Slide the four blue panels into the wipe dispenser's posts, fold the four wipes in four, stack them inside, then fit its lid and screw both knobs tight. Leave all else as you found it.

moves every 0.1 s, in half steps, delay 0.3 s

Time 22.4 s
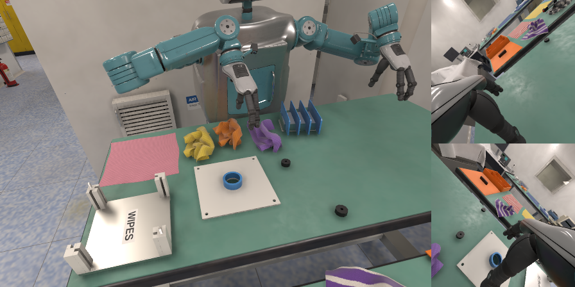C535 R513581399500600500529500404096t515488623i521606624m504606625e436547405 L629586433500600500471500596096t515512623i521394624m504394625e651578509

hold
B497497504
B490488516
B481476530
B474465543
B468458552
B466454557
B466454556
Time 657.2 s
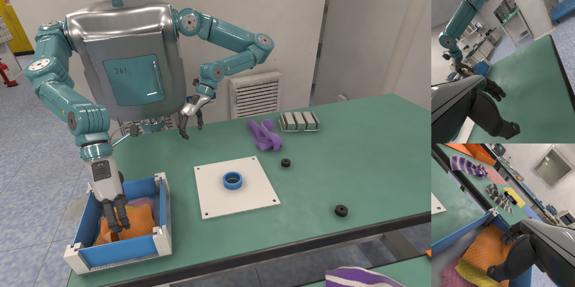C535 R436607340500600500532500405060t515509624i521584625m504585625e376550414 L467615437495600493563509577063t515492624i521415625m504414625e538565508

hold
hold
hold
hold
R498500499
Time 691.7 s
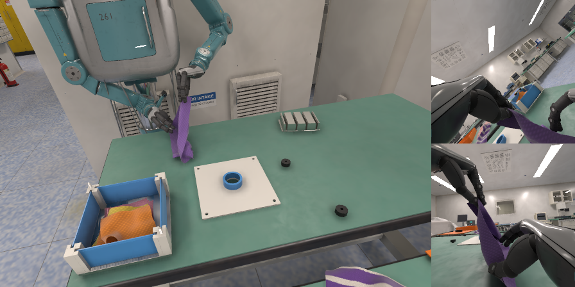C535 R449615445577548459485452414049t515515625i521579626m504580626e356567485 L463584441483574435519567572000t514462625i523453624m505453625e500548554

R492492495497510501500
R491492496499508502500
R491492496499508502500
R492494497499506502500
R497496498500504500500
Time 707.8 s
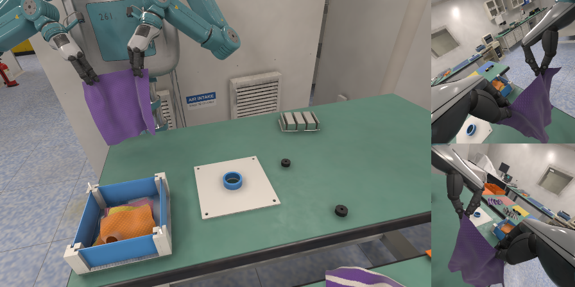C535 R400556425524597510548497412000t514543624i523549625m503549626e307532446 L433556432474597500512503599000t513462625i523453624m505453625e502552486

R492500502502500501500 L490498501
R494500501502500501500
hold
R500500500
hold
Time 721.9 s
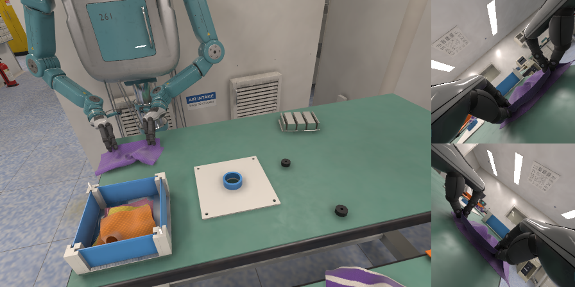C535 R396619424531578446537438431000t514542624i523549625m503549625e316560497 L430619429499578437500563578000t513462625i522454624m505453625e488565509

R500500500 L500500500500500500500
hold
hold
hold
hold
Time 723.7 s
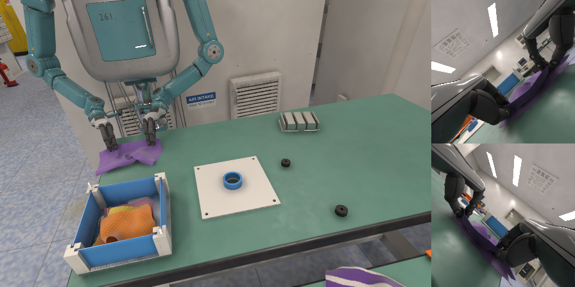C535 R396619425531577444537436432003t515539623i522556626m504558626e317560496 L430619429500577436500564577003t514463624i521447626m504444625e487565509

Ri500499500
Li500501500
R499498502 L499498502t500502500
R501494503 L500496504
R500492504 L500494504
R498494506 L500494504
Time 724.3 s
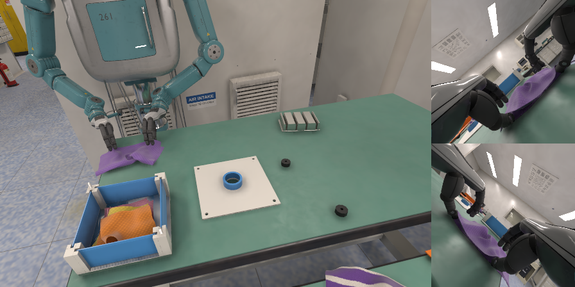C535 R396619425531577444537436433026t515526624i521567625m504567625e317560496 L430619429500577436500564577025t515473624i521432625m504433625e488565510

R497496508 L498494506
R495494511 L500494512t500499500
R491494513 L502494516
R488492518 L501492520
R488490523 L500490526
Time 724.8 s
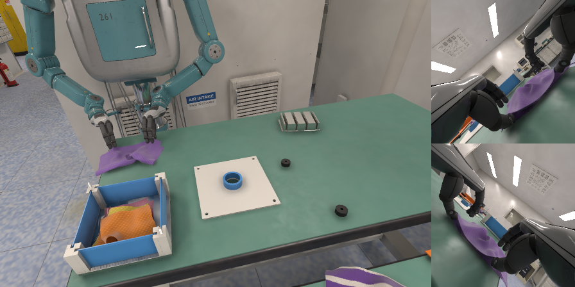C535 R395617426531577444537436432026t515526624i521567626m504567625e316560498 L429618431500577436500564577027t515474624i521433625m504433625e488565511

R485488526 L498488529
R485484526498500499500 L499484531
R485482526 L500482529
R486480525 L501480527
R486482522e483486522 L501480524
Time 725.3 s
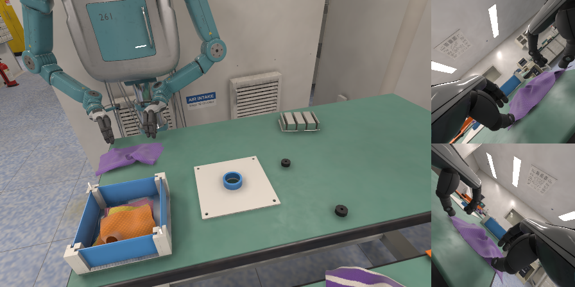C535 R392615432531577444537436432026t515526624i521567626m504567625e311558501 L429615437499577436500564577026t515473624i521433625m504433625e490564515

R486482517e485486519 L503482521
R490486512 L503486514
L501494506
hold
hold
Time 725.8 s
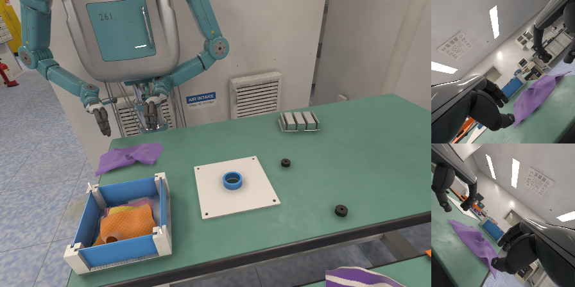C535 R388610438531577444537436433026t515526624i521567626m504567625e306554506 L430610444499577436500564577026t515473624i521433625m504433625e494563519

R498498496503498502500t500495500i500506500m500506500 L499496497503500499500t500506500i500494500m500494500
R493494493507496504500t500489500i500511500m500511500 L500494493507502500500t500512500i500488500m500488500
R485490486512492508500t500486500i500514500m500514500 L503488485513502499500
R480484480516490513500t500490500 L504484479517502499500
R476478475521486516500i500505500 L505480474522504500500e518494476
R475476472524484515500 L505476470524504499500
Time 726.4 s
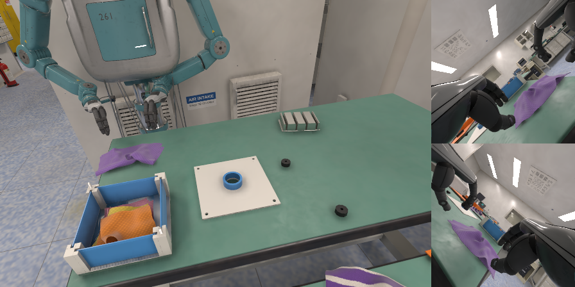C535 R387609437530578446539438432035t515522624i521572626m504572625e305552506 L430609444499578438501562578036t515478624i521427625m504427625e494562520

R475476472525482516500 L505474470527506499500
R474478471524482518500 L505474470527506499500
R474482474522480514500 L504478472524504499500
R477486476518478509500 L503482473522502500500
R484492477511474502500 L500486478519502500500
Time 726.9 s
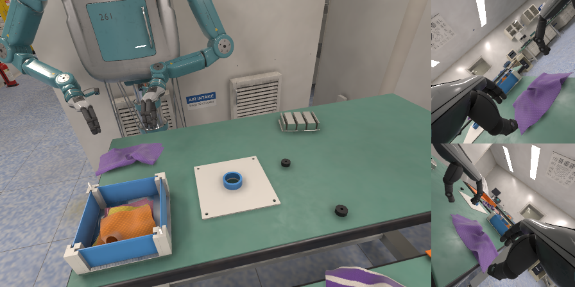C535 R381604432525590465555457428055t515512624i521582626m504582625e294544492 L431604438499589454504546589049t515485624i521421625m504421625e498561514

R490496479503472495500 L500488478514502500500
R493500481499470490500 L500492481513500499500
R495502482497470486500 L499494483513500499500
R494504480495468485500 L498496484510500499500
R496504481495468485500 L499494483510500499500
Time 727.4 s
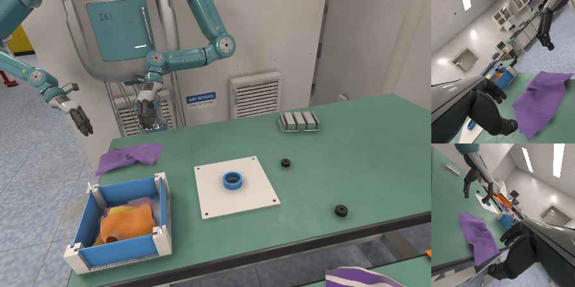C535 R376601426525595481572469438055t515512624i521582626m504582625e287530474 L432600432498596472507528596050t515485624i521421625m504421625e499560505

R496504481495468485500 L499496483510500499500
R498504482495468485500 L500494481510500499500
R499504480497468486500 L499496483510500499500
R497504479497468486500 L499496483510500499500
R496504481495468485500 L499496483510500499500e495492471
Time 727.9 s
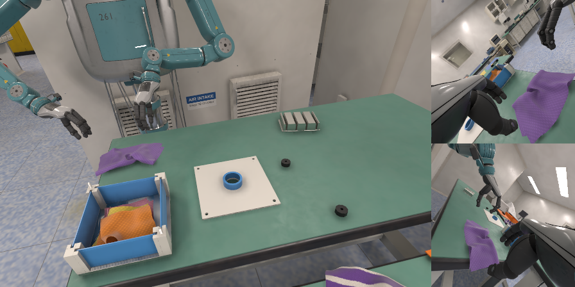C535 R376602421541590487582457462055t515512624i521582626m504582625e288527467 L432599427499598482507518598050t515485624i521421625m504421625e497559498

R498504482494468487500 L499494483510500499500
R498504482494468487500 L499494483512500500500
R499504480496468488500 L499494483512500500500
R498504482496472488500 L500496486510500499500
R498502484498476489500 L499498487507500500500
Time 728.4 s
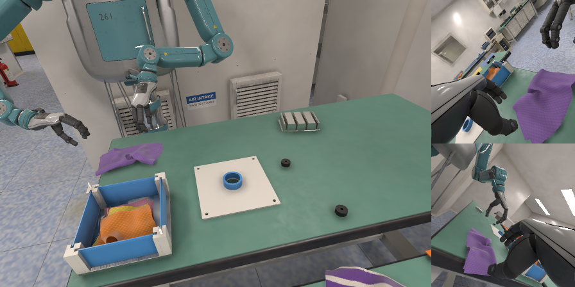C535 R375602416555583497583445489055t515512624i521582626m504582625e294531459 L431598423500600491508509599050t515485624i521421625m504421625e496558491

R499502490498484492500 L499496490506500499500
R500502493498490496500
R499500497498494499500 L499500497
hold
hold
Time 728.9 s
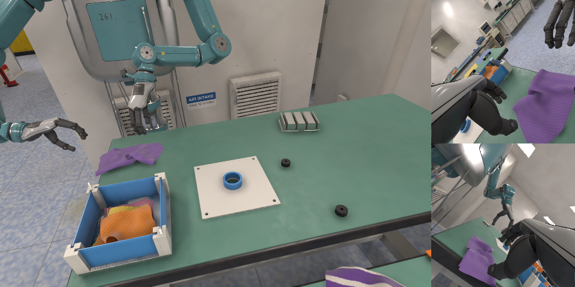C535 R375603412563577509576436509055t515512624i521582626m504582625e305536451 L431597420500600499508501600050t515485624i521421625m504421625e494557486

hold
R500506500 L499504502e493510507
R500520500e502524504 L499518502e480536523
R500536500e501544506 L499536502502500501500e469560533
R500550500e502554504 L500550500e466570535
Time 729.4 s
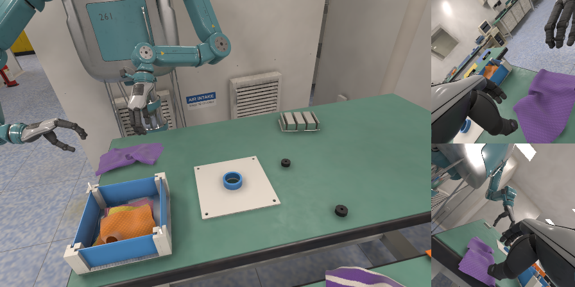C535 R375603412563577510576436512055t515512624i521582626m504582625e307537450 L431597419500600499507501600050t515485624i521421625m504421625e493557486

R501552498e503556502 L501552498e465568532
R501548498e502552501 L501548498e470562528
R500542500e497546501 L500544500e470558524
R500536500e492542502 L499536502e469556523
R500524500e485536505 L500524500e467554522
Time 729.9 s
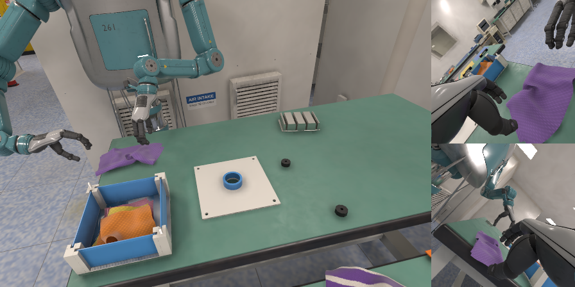C535 R375614412563577510576436512055t515512624i521582626m504582625e307547451 L431608420500600500508500600050t515485624i521421625m504421625e486570493

Le470532516
L500500500498500499500
hold
hold
hold
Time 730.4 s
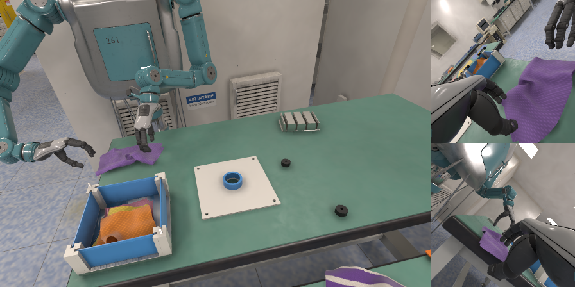C535 R375620412563577510576436512055t515512624i521582626m504582625e305557452 L431614419500600500508500600050t515485624i521421625m504421625e478584499

L500506500
L500510500e512498493
L500516500e518496490
L501520498e517496492
L501524498e508498498
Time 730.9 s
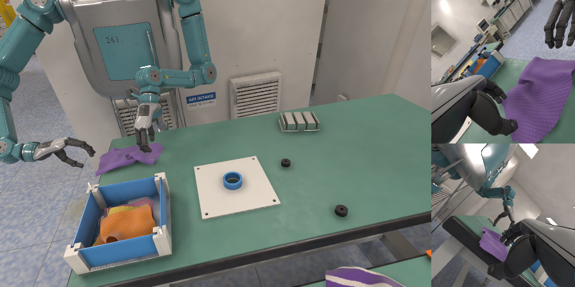C535 R375621412563577510576436512055t515512624i521582626m504582625e305557452 L431615420500600500507500600050t515485624i521421625m504421625e478584499

L501522498e502500501
L502518501e501500503
L502512501
L500506500
hold
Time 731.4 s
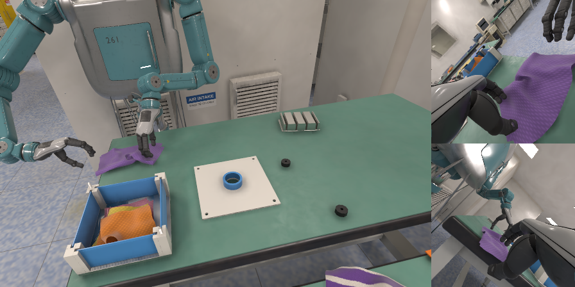C535 R375621412563577510576436512055t515512624i521582626m504582625e305557451 L431620419500600500507500600050t515485624i521421625m504421625e481583498

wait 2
L500502500
hold
L500504500
L500504500
L502504501503498499500
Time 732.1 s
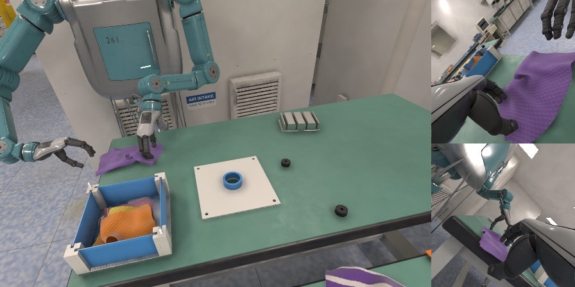C535 R375621412563577510576436512055t515512624i521582626m504582625e305557451 L431621419500600500508500600050t515485624i521421625m504421625e481583499

L502504501503496499500
L503504502500492500500
L507504504500488500500
L510504507500486500500
L510504507500484500500
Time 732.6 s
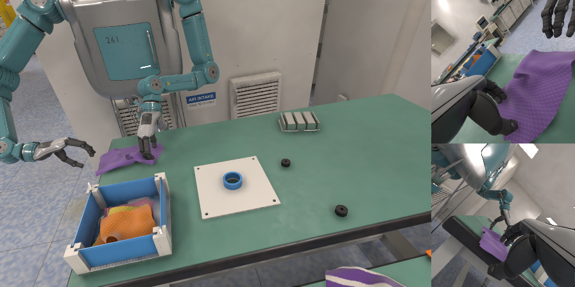C535 R375621412563577510576436512055t515512624i521582626m504582625e305557451 L431622419500600501506499600050t515485624i521421625m504421625e480583499

L509502508500484500500m500500501
L509502508501484498500
L510504507503484499500
L508504505502486501500
L507504507500488500500
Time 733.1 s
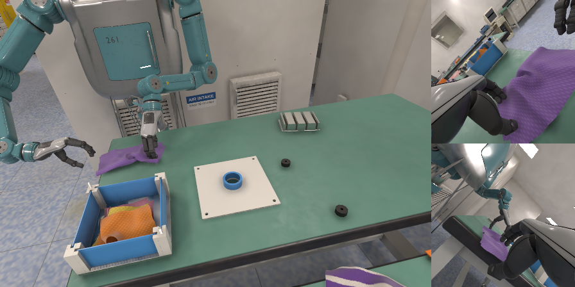C535 R375621412563577510576436512055t515512624i521582626m504582625e305557452 L433622421500600500494500600049t515485624i521421625m504421625e478584502

L506504506501490498500
Lm500499500
hold
hold
R503502499501500498500 L500502500m500499501e508498495
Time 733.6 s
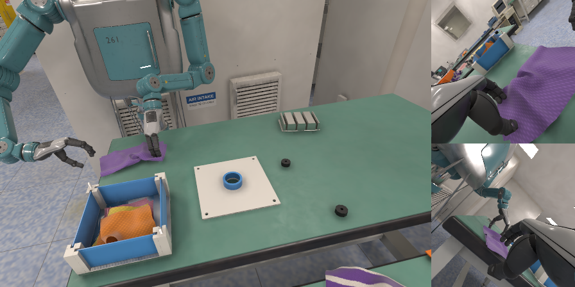C535 R375621412563577510576436512055t515512624i521582626m504582625e305557451 L435622422500600500482500598049t515485624i521421625m504421625e476585504

R508506498502500497500 L500502500502502501500e515496488
R515510495502500494500 L499502497502506501500m500499501e520496487
R520514494501502491500 L497502498502510501500e521496485
R523516494502502489500 L495504497500512500500
R524518496502502489500 L493504496500510500500
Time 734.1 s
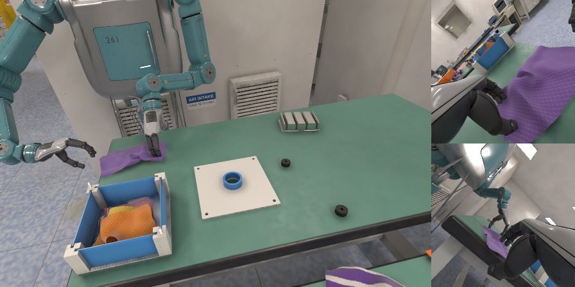C535 R376621412565575510575434511055t515512624i521582626m504582625e306558451 L435622422500600500482500598049t515485624i521421625m504421625e477584503

R525516495502502489500 L493504496502510501500m500498501
R525516495501500491500 L494502498502512501500
R524510496500500493500 L494504498502512501500
R522506500500500493500 L495504497502510501500
R519502503 L493504496502510501500
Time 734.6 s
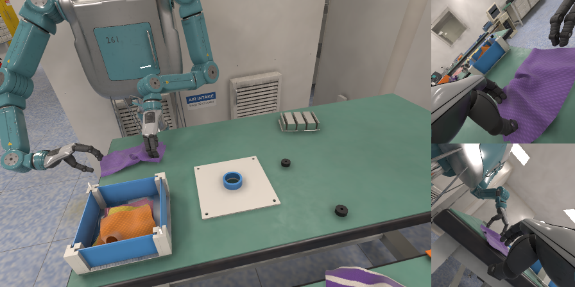C535 R383625410572569511568427509055t515512624i521582626m504582625e316563449 L434622421500600500491500600049t515486624i521421625m504421625e480583500

R519498503501500498500 L492504497502508501500
R519496503501500498500 L492504497502508501500m500498500
R518498502 L494504498500508500500
R515498503499500497500 L495504497500506500500
R509498501 L497502498502504501500
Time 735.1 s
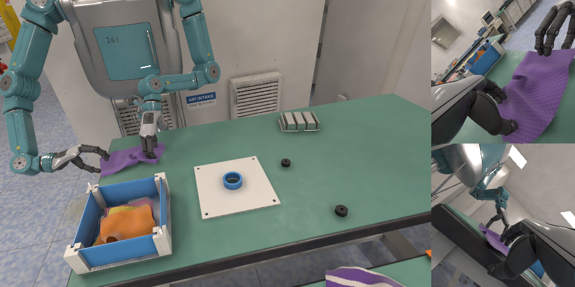C535 R388626411575565511565424509055t515512624i521582626m504582625e322566448 L433622420500600500499500600050t515486624i521421625m504421626e482583499

R504500500
hold
hold
hold
R498500499 Lm500499501
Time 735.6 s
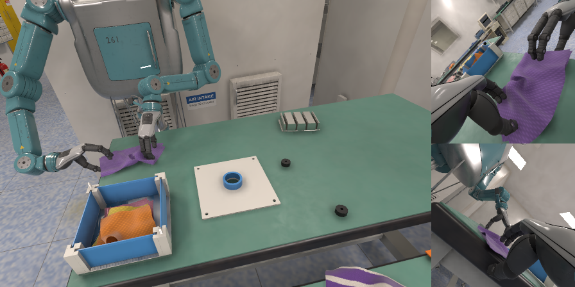C535 R391625411576564511564423509055t515512624i521582626m504582625e323567449 L432622420499600500503500600050t515486624i521421625m504420625e482583498

R498500496501498503500
R498500489500496504500
R497500486498494506500 L500504500
R499500487499494509500
R500500488499494509500
R498504492498494506500
R500506493500496504500
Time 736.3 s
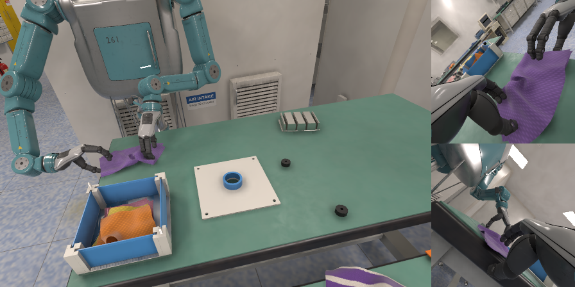C535 R391626409574567513566425511055t515512624i521582626m504582625e324566446 L432622420499600500503500600050t515486624i521421625m504420625e482583498

R500508496500498504500
R501508498500498504500
R501506498 Lm500499500
R501504498499498502500
hold
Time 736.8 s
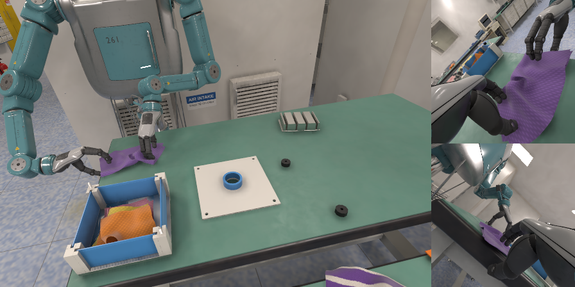C535 R390627407569571515569429514055t515512624i521582626m504582625e327564443 L432622420499600500503500600050t515486624i521421625m504420625e482583498

hold
Lm500500501
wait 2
R500502500
hold
R500504500
R500504500
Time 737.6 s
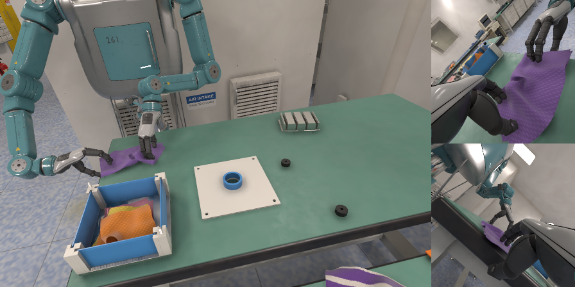C535 R390628407568572515570430516055t515512624i521582626m504582625e328564443 L432622420499600500503500600050t515486624i521421625m504421625e482583498

R500504500
hold
R500504500 Lm500499501
hold
R501504498
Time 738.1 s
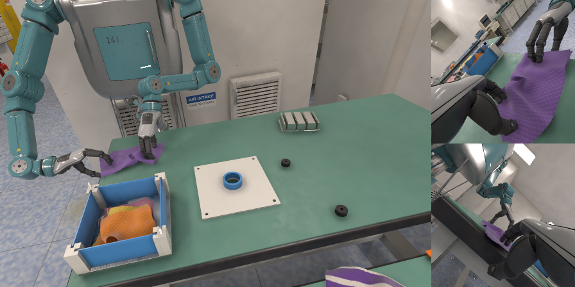C535 R390629407568572515570430516055t515512624i521582626m504582625e330565443 L432622420499600500503500600050t515486624i521421625m504421625e482583498

hold
R500502500
Lm500499500
Ri500499500
R500502500
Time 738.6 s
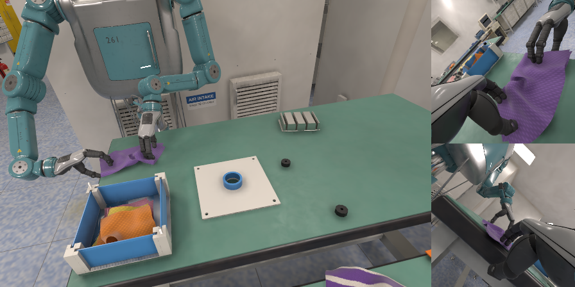C535 R390629407568572515570430516055t515512624i521583626m504582625e331565442 L432622420499600500503500600050t515486624i521421625m504421626e482583498

Rm500499500
hold
R499502502500502500500i501498499
R498502503 L501504503501498498500
R494502506500504500500 L502504504501494498500
R492502505500506500500i500498500 L502504504503492499500
R491502506499506502500 L505502503502490501500
R490502508499506502500 L505504503500490500500
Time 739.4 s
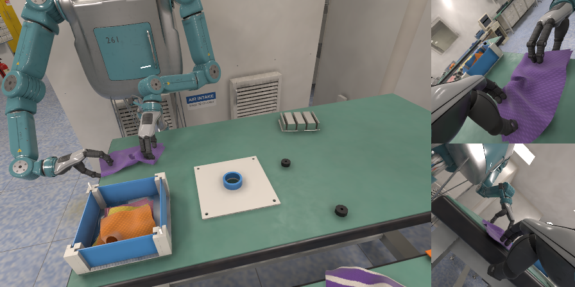C535 R390629408568571515570430515055t515512624i521582625m504582625e330565443 L432622420500600500502500600050t515486624i521421625m504420625e482583498

R490500508500506500500m500498500 L505504503501490498500
R488502507502508501500i500498501 L504504505503488499500m500500501
R488502507502508501500 L504504505502488501500
R490502508500506500500 L504504505500490500500
R490502508500506500500i499497500m499498500 L507504504501490498500
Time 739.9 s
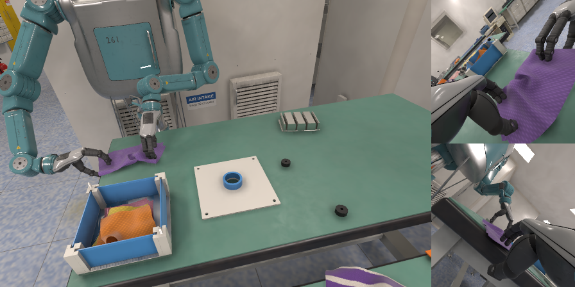C535 R388629409569572511571430511055t515512624i521582625m504583625e323565447 L433622421500600500494500600050t515486624i521421625m504420625e480583499

R491502506499506502500 L505504503503490499500
R492502505499504502500m500498500 L502504504
L502504504502496501500
R499504502500502500500
hold
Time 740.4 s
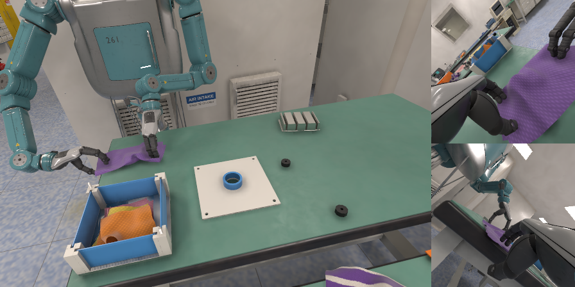C535 R385629411569572507572430507056t515512624i521582626m503582625e317565451 L434622421500600500484500599050t515486624i521421625m504421626e478584501

Ri501497500m500497500 Lm500501500
hold
hold
hold
Ri500497499 L502504501501498498500
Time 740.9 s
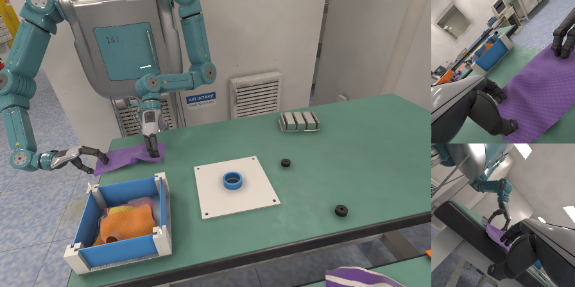C535 R385629411570572506571430506055t515512624i521582626m504582625e316565452 L434622422499600500483500598050t515486624i521421625m504420626e477584501

L502504501501496498500
L503504502502494501500
Ri500497500m501498499 L503504502502490501500m500499500
L505504503502490501500
L505504503501490498500
Rm500498500 L504502500501492498500m499499500
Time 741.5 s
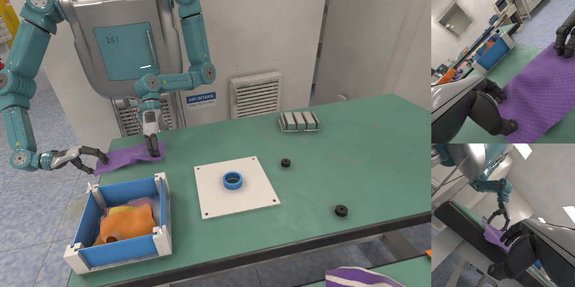C535 R385629411570572506571430506055t515512624i521581625m504582626e316565452 L435622422499600500479500598049t515486624i521421625m504422625e477584502

L502502501502494501500
Ri500498500
hold
Lm500499501
hold
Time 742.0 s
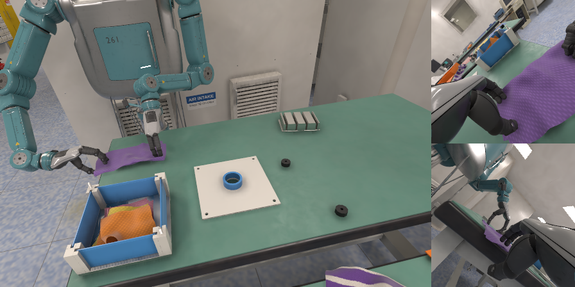C535 R385629411570572506571430506055t515512624i521581625m505582625e316565452 L435622422499600500472499596050t515486624i521421625m504421625e475584502

R500502500
R500500500i500498501m499498500
R501498498500498500500m499499500
R503494499499498497500
R506490499500498496500
R508488498502498494500i500501500m500501500
R511488498502498494500
R514490500502496494500i500502499
